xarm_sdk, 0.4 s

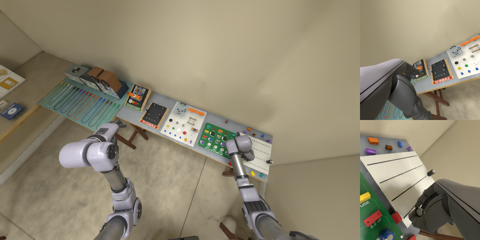R 320 -437 76, -15 19 -97, -25 -96 -15, 18, tips 14 28 124, 22 62 125, 5 61 125, -12 41 57, -27 39 52. L 428 265 373, 7 6 -100, -99 15 -6, 96, tips 15 12 123, 26 -105 124, 5 -106 125, -16 -106 122, -40 -102 103. Base. Head -6 64. Camera 221 -6 930, 43 -4 -90, -10 -100 0
right.set_servo_cartesian([319.8, -437.0, 76.0, -171.1, 11.0, -13.2])
right.set_gripper_position(160)
right.move_thumb(14.5, 28.4, 124.3)
right.move_index(21.8, 61.8, 125.3)
right.move_middle(5.0, 61.3, 125.1)
right.move_ring(-11.6, 41.4, 56.9)
right.move_little(-27.4, 38.8, 52.3)
left.set_servo_cartesian([427.6, 264.6, 373.3, -176.8, 4.1, -98.6])
left.set_gripper_position(850)
left.move_thumb(15.0, 12.2, 123.0)
left.move_index(25.9, -105.4, 124.4)
left.move_middle(5.0, -106.2, 125.3)
left.move_ring(-16.1, -106.3, 121.7)
left.move_little(-39.7, -101.9, 103.2)
base.move(0.0, 0.0, 0.0)
head.move(-5.7, 64.3)

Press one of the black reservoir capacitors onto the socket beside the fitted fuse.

right.set_servo_cartesian([331.8, -433.7, 80.6, -161.4, 15.1, 2.8])
right.set_gripper_position(29)
right.move_thumb(15.8, 40.4, 121.2)
right.move_index(20.8, 54.3, 123.0)
right.move_middle(5.0, 55.5, 122.9)
right.move_ring(-11.6, 42.0, 55.6)
right.move_little(-27.5, 40.2, 50.9)
left.set_servo_cartesian([427.5, 264.6, 373.3, -176.8, 4.1, -98.6])
left.move_thumb(15.0, 11.9, 123.1)
left.move_little(-39.5, -102.2, 103.5)
base.move(0.0, 0.1, 0.0)
